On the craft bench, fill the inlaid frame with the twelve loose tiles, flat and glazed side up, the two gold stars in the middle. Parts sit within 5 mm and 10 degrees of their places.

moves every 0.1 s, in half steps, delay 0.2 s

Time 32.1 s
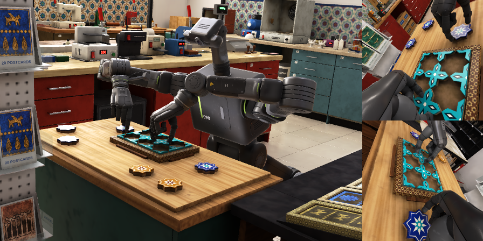C515 R458620643500600500525500403039t515509625i515583626m506543574r490540566l479539560e428586740 L492617597500600500600500501018t515477624i515432626m506455562r490458556l478458551e589565565

Rt500503500i500495500 L501498502t500502500i500498500
Rt500503500i500499500 Lt500506500i500493500m500501502r500501501l500501501
Ri500496500 Lt501506500i500493500m500501506r501503503
Rt501509499i501490499m500500497r500500497l500501498 L501494502t501504500m500502507r500502506l501502505
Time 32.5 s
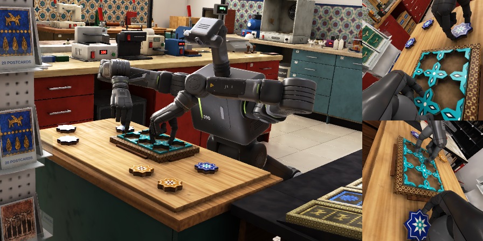C515 R458620644500600500525500403035t515511625i515579626m506543574r490540566l479539560e428586740 L492617597500600500600500501023t515480624i515428626m506455563r490458556l478458551e589565565

R503490501t501515498i501484497l501500497 L503484501t500501500m500501507l500501504
R504476500t501515498m500500497r500500497l501501497 L503474498500498500500t500499500m500500506l501501506
R510452494t501517498i501483497m500500497r500500497l501501497e500474484 L512458488500492500500r500500502
R519436484500498500500m500500497r500500497 L523448477500482500500t500502500i500498500r500500502l501501503
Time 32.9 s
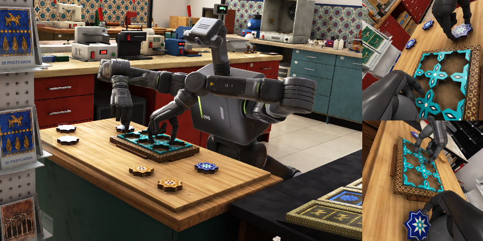C515 R458619643500600500525500403033t515513624i515577625m506543572r490540564l479539557e428586740 L492615597500600500600500501028t515484624i515423626m506457571r490460562l478460555e589565565

R537442469500494500500m500500497r500500497l500500498 L545458454500462500500t500508500i500492500m500500501r500500502
R554464454502490499500m500500497r500500497l500500498 L565480433500446500500t500509500i500491500r500500502l500500501e564496510
R565488440500488500500 L576496417500436500500t500507500r500500502l500500501e574504511
R570504437500488500500t501518498m500500497r500501497l500501498 L581502410500430500500e570512512
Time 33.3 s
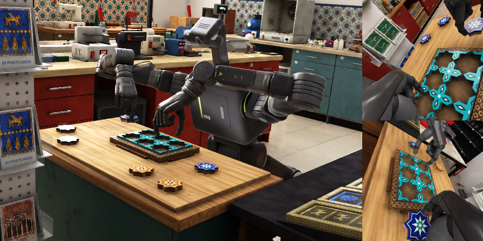C515 R463608639500600500528500404033t515513624i514577625m506544568r490540560l479540555e428580733 L499607590500600500598500522035t515487624i515418626m506457574r490460564l479461559e595562567

R565510445500488500500 L584512410500428500500
R550508456498490501500 L583518413499428498500
R533506473m500501498r500501499l500501498 L573522424499436498500
R516504488500498500500 L556520441499450498500
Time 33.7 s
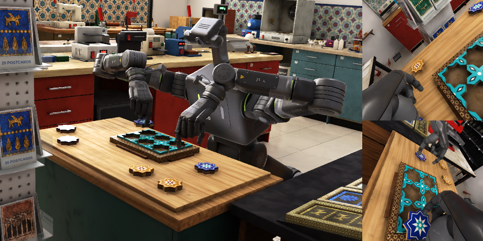C515 R477609626500600501537500407032t515513625i514577625m506544565r490541557l478541552e428577715 L517609571499600501573500568042t515492624i515414626m506457574r490460566l479461560e611565569

L536514462499468498500
Rm500501499r499501499 L518506483499484498500
L506502494499494498500
hold
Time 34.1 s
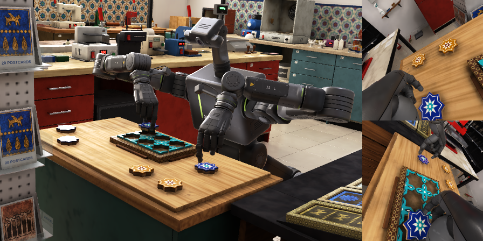C515 R480610623500600501538501408033t515513625i514577625m506545563r490542556l478542551e428576709 L527613559499600501548500588042t515492624i515414626m506457574r490460566l479461560e618571570

hold
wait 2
Rt500517498r500501500
L498496504
hold
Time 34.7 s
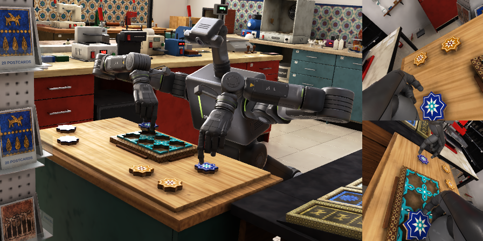C515 R480610623500600501538501408033t515513625i514577625m506545562r490542556l478542551e428576709 L528613558500600500547500588042t515492624i515414626m506457574r490460566l479461560e618571570

hold
hold
R501504502e499498503 L502506503
R503510501 L502516503e498498501
R503514501 L501524502
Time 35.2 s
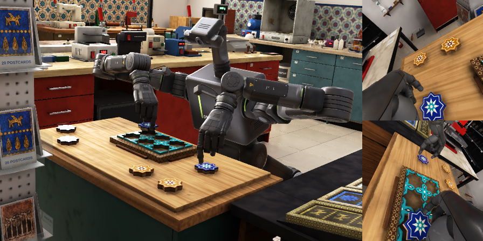C515 R480610623500600501538501408033t514513625i514577625m506545562r490543556l478542551e428576709 L527613558500600500547500588042t515492624i515414626m506457574r490460566l479461560e618571570

R503514501t500513498i502488498 L499524503t500496500i500501500
R500510500t500504500i501496500 L499520503t500494500i500504500
R499504503t500499500i500501500 L501512502t500494500
R499502503t500499500i499501500 L502504503t500496500i500504500
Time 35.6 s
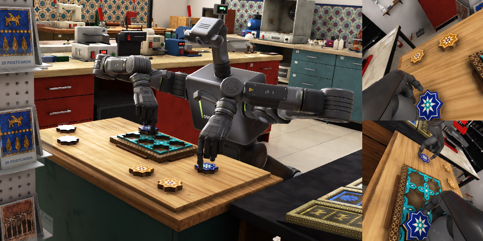C515 R480613622500600501538501408033t514513625i515577625m506545562r490543556l478542551e428577709 L527618559500600500547500588041t515492624i515414626m506457574r490460566l479461560e618572570

Rt500498500i499502500 L501500502t500497500i500504500
Rt500498500i500502500 Lt500497500i499500500
Rt500495500i500506500m500499502r500499501l500499501 Lt500498500i500503500
R501496502t501497500i501506500m500499505r500500503 Lt501492499i501509499m500500498r500499498l500500498
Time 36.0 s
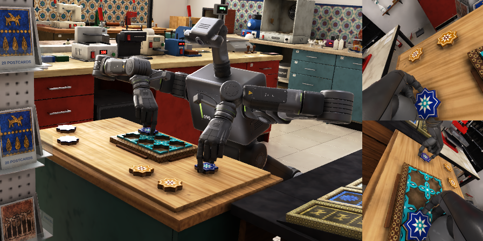C515 R480615622500600501538500408037t514511624i514579625m506545562r490543556l478542551e428578709 L527620559500600500547500588034t515486624i515418626m506457574r490460566l479461560e618573570

R501494502m500499506r500499504l500499504 Lt501486498i501515498m500500497r500500497l501500497
R499484503m500500506r500497505l501497505 L500488504t501485498i501515498m500500497r500500497
R493474504497504499500m500500506r500498506l501498506 L499476505t501483498i501517498m500500497r500500497l501499497
R474464506497512499500m500499505l501500503 L496452512m500500497r500500497
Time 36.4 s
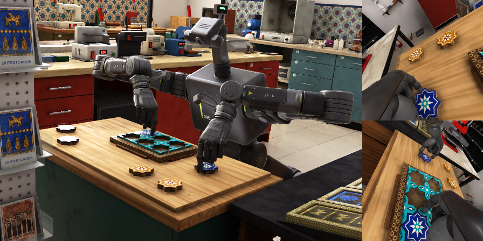C515 R480614622500600501538501408042t514507625i515585625m506544567r490542559l478541552e428577709 L527620558500600500547500588032t515485624i515420625m506457572r490460564l479461558e618573570

R448462510500522500500r500501503l500501503 L488434523500498500500m500500497l500500498
R416474515500536500500m500500502r500500502l501500502 L476442545499496498500m500500497r500499497l500500498e461452500
R390490519500550500500l500500502 L461462568499496498500e443444499
R375500521500556500500 L453482584500494500500m500500497r500499497l500499498e426444500
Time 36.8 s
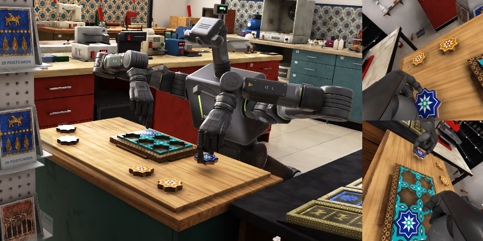C515 R475608623500600500530500405042t515507625i515586625m506543573r490541564l478540558e428575713 L526612561500600500546500589031t515485624i515420625m506457568r490460561l479460555e617569570

R370498520500558500500 L447494595500494500500e410444502
R371500521501558502500 L448504596500494500500e400446508
R371502521501558502500 L449508594500494500500m500499498r500499499l500499498e395450516
R374512519501556502500 L458512581500494500500e406462519
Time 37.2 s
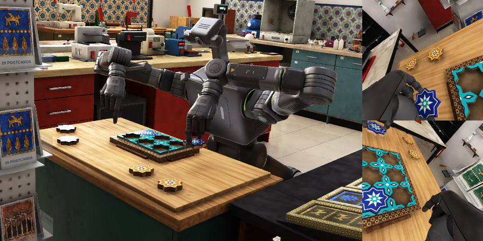C515 R449607627501600500490500400043t515507625i515586625m506544574r490540566l478539560e428576725 L517607577500600500543500590031t515484625i515420625m506457565r490459558l478459553e601557570

R376520518499556503500 L465510565
R393522515499548503500e499506503 L478506541501498502500t500484497m500499499r499499499
R417520513500538500500e500502500 L491502520
R449512507501526502500
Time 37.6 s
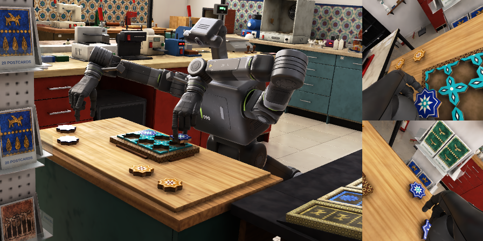C515 R420610631501600500449500414043t515507625i515586625m506544574r490540566l478539560e428577730 L507610595500600499539501592032t515485625i515420625m506456563r490458557l478459551e581548574

R476506503501512502500 L503498501
R493502500499504503500
hold
hold
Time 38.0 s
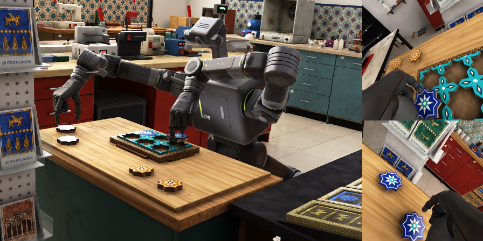C515 R407613633501600500433501426043t515507625i515586625m506544574r490540566l478539560e428578730 L505610598500600500539500592032t514484624i515420625m506455563r489457556l478458551e578547575

R503496501500500500500
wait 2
R503496498
R505496497 L504498500
hold
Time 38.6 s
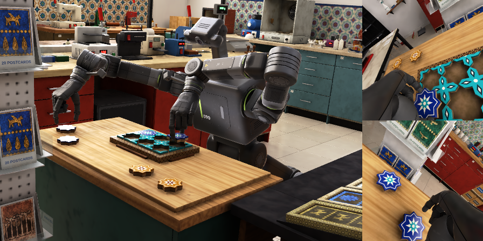C515 R407613633500600500433500426043t515507625i515586625m506544574r490540566l478539560e427578730 L505610598500600500539500592032t514484624i515420625m506455563r489457556l478458551e578547575

hold
hold
R501506502 L502504499500498500500
R501516502 L502512499
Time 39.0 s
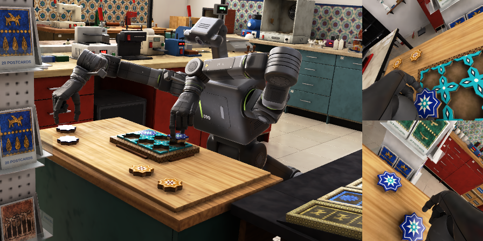C515 R407613633500600500433500426043t515507625i515586625m506544574r490540566l478539560e427578729 L505610597500600500539500592032t514484624i515420625m506455563r489457556l478458551e578547575

R501524502 L503516501
R503526501t500502500i500497500 L503514501t501488498i501513498
R504520502t500504500i500495500 L503508501500498500500t500496500i500504500
R503512501i500495500 L501504502t500501500i500499500
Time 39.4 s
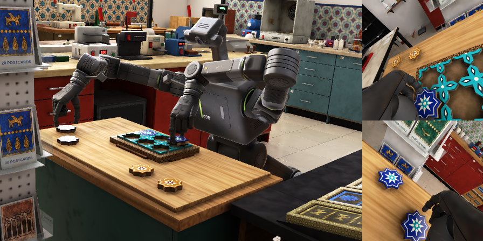C515 R407617633500600500433500426043t515507625i515586625m506544574r490540566l478539560e427579730 L505613597500600500538500593032t514484624i515420625m506455563r489457556l478458551e577548574

R503506501t500504500i500495500 L501502502500500500500t500501500i500498500
Rt500503500i500495500 Lt500501500i500498500
Rt500503500i500501500 Lt500502500i500498500
Rt500501500i500498500 Lt500506500i500495500m500501503r500501502l500501502
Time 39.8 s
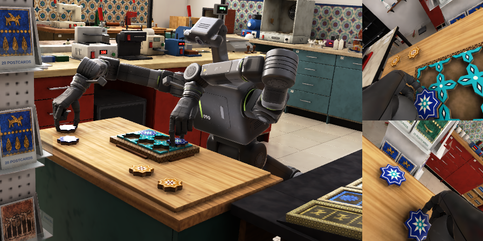C515 R407620633500600500433500426036t515511625i515580625m506544574r490540566l478539560e427581730 L505615597500600500537500593035t514486624i515418625m506455563r489457556l478458551e576548574

Rt501507499i501492499m500500498r500500499l501500499 L503496501t501506500i501496500m500502507r500501504l500501503
R500496500t501513499i501485498m500500497r500500497l501500497 L502494499m500502507r501503505l501502506
R502488499t501515498i501484498m500500497 L502484499m500501507r500501506l500500504
R504474500t501517498i501483498m500500497r500500497l501500497 L500474496500502500500m500500505l500500502
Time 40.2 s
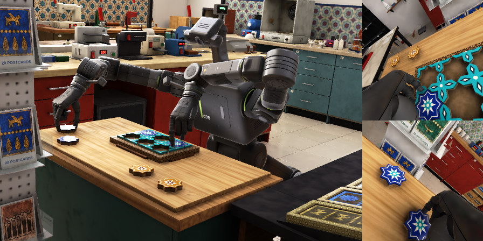C515 R407620633500600500433500426033t515513624i515578625m506544573r490540565l479539559e427581730 L505614597500600500537500593042t515492624i515413626m506457569r490459560l478460554e577548574

R514450496500498500500m500500497r500500497l501500498 L493466476500508500500r500499503l500500502
R530434491500496500500m500500497l501500498e503472482 L481464453500516500500m500499502r500500502
R558442480500492500500m500500497r500500497l500500498e504466476 L468476426500526500500r500500502
R585460468500486500500 L459490404500534500500l501500501
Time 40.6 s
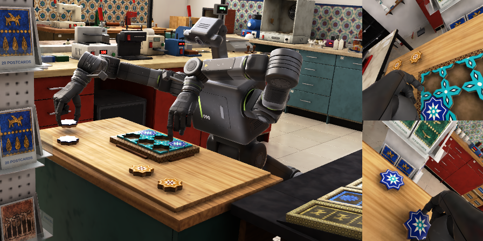C515 R409613632500600500433500426033t515513624i515577625m506544569r490540561l479540556e427579729 L504609594501600500541500591043t515493624i515413626m506457573r490459564l478460557e579548574

R603480462500482500500i502484497m500500497r500501497l500500498 L453500391501538502500l501500501e527546475
R613492458500482500500 L450504385499540503500e515542479
R617498458500482500500m500500497r500501498l500501498 L448512386498540501500l500501501e498542480
R617500458500480500500 L450520390498538501500e484544481
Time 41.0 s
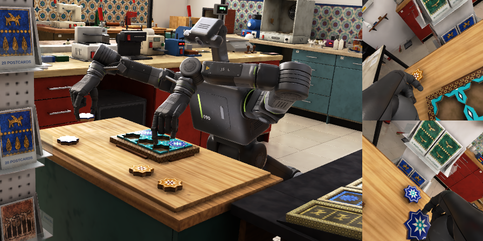C515 R427607625500600500442500419033t515513624i515577625m506544566r490540558l479540553e428573724 L494607573501600501563499578043t515493624i515413626m506456574r490459566l479460558e586556569

R615504459500480500500 L457522405499534503500e481544484
R614508460500482500500m500501499r500501499l500501499 L465522423499528503500e477536488
R598508465499484498500 L477516453499518503500
R580508473499486498500 L488506479498510501500
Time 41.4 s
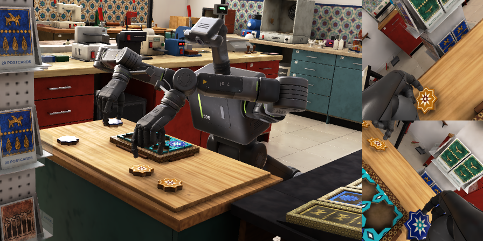C515 R455608615499600500455500411033t515513624i515577625m507544563r490541557l478541552e431569707 L483612548501600501583499556043t515493624i515413626m506456574r490460566l478461559e582566565

R549506485500492500500t500517498r499502499 L497498495
R525502495500496500500
R507500500 L499500503
hold
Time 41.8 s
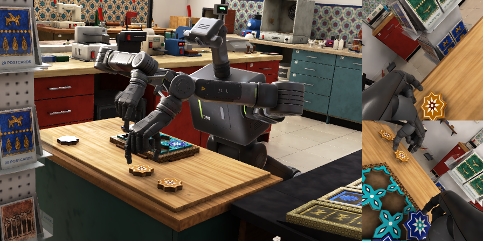C515 R467610610499600500461500408033t515513624i515577625m506545563r490543556l478541551e432568700 L481613545500600500585500552043t515493624i515413626m506456574r490460566l478461559e581568565

L499498503
R501498502
hold
hold
R499498503 L500496504
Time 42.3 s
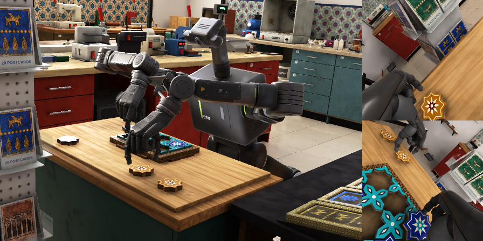C515 R468610610500600500462500408033t514513624i515577625m506545563r490543556l478541551e433569699 L481613545500600500585500552043t515493624i515413626m506456574r490460566l478461559e581568565

R498498504
hold
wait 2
R501504502 L499506503
R500512500500502500500 L499516503
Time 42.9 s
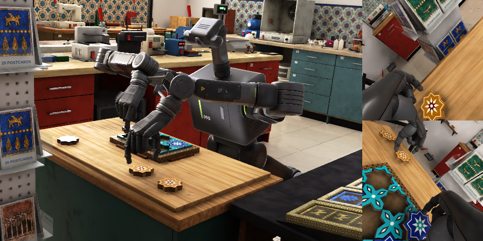C515 R467610610500600500462500408033t514513624i515577625m506545563r490543556l478541551e433569699 L481613545500600500585500553043t515493624i515413626m506456574r490460566l478461559e581568565

R500516500e500506496 L499524503
R500514500500502500500t501513498i501488498e501502497 L501524502t500497500i500502500
R501508502t500504500i500496500 L501520502t500495500i500505500
R501504502t500499500i500501500 L501512502
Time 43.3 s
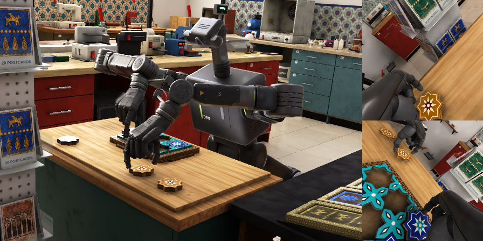C515 R467613610500600500461500408033t514513624i515577625m506545563r490543556l478541551e432570699 L481617545500600500585500552043t515493624i515413626m506456574r490460566l478461559e581569564

R501502502t500499500i500501500 L501506502t500496500i500505500
R501500502t500498500i500502500 Lt500497500i500505500
Rt500498500i500502500 Lt500497500i500505500
Rt500495500i500507500m500500502r500499501l500499501 Lt500499500i500502500
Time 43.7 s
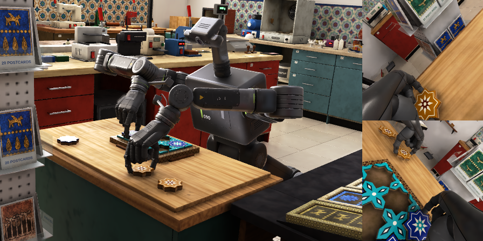C515 R467615610500600500460500408036t514511624i515579625m506545563r490543556l478541551e432570699 L481620545500600500585500552035t515488624i516419626m506456574r490460566l478461559e581570564

R499496503t501497500i501508500m500499505r500499502l501498503 Lt500493499i500507499m500500498r500500499l501499499
R499494503m500500506r500498506l501498505 Lt501486498i501513498m500500497r500500497l501499497
R498484501i500502500m500500506r500499504 L499488503t501484498i501515498m500500497
R494474501m500500506r500499507 L500474504t501483498i501517498m500500497r500500497l501500497
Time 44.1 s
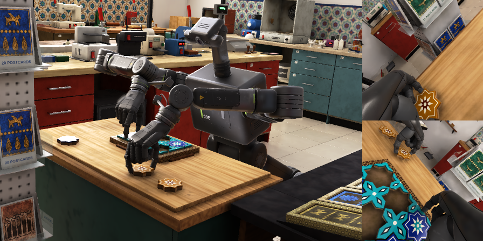C515 R467614610500600500460500408043t514507624i515586626m506544566r490542557l478540553e432570699 L481620545500600500585500552033t515487624i515421625m506456573r490459565l479461559e581570564

R478464499500496500500i500499500m500499505r500499505l500500502 L500450516t501483498m500500497r500500497
R457462495500490500500i500499500r500499503 L501436529500502500500m500500497l500500498
R428474489500486500500r500500502l500500502 L498442559500506500500m500500497r500500497l500500498e499472510
R404490487499482498500r500500501 L498462590500508500500e497470511
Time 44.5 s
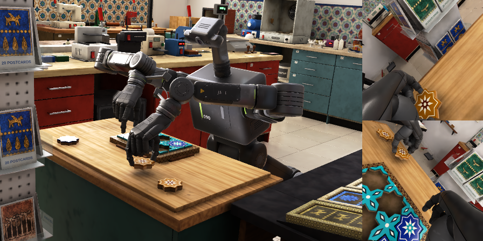C515 R464609609500600500462500407043t515507624i515587625m506544574r490540565l478539557e432569700 L481613547500600500585500552032t515486624i515422626m506456569r490460561l479460555e581568564

R393500485497480499500l501500502 L497482611500510500500m500500497r500499497l500499498e494474510
R388504483498480501500 L498494625500512500500
R390510484498480501500e495526499 L497502628500512500500m500500497r500499498l500499498
R393520485498480501500e497528490 L499510624500510500500
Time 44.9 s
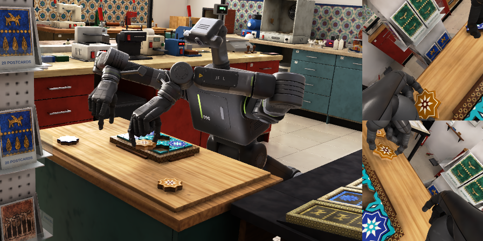C515 R443607606501600500475500403043t515507624i515586625m506544574r490540566l479539559e430573704 L480607567500600500588500547032t515486624i515422626m506456566r490459558l478460553e581562567

R406522486499482503500 L499510608500508500500t500483498m500499498r500499498l500499499
R426522489499484503500 L498510587502508499500
R454514493499490503500 L501506556
R480506498500496500500 L503502528
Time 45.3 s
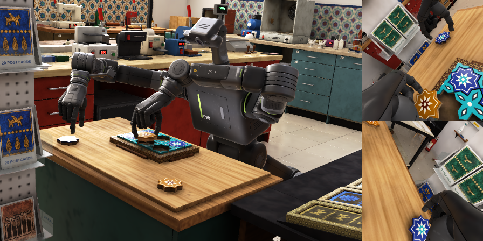C515 R421612602501600500489500401043t515507624i515586625m506544574r490540566l479539559e429579703 L480609592500600499592500540032t515486624i515422626m506455563r490458556l478459551e576558569

R496500500 L502498511500502500500
L502498503
R503498501
hold
